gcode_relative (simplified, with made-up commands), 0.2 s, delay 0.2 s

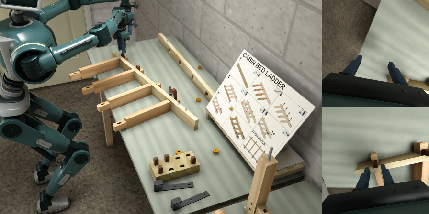R 503 91 99, 1 0 -100, 23 -97 0, 32. L 585 292 114, -4 -1 -100, 23 -97 0, 75. Base. Camera 117 -1550 964, 28 75 -60, 94 -35 0

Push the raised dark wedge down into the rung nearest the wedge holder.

T1 G91 G1 X0.0 Y-0.1 Z9.5
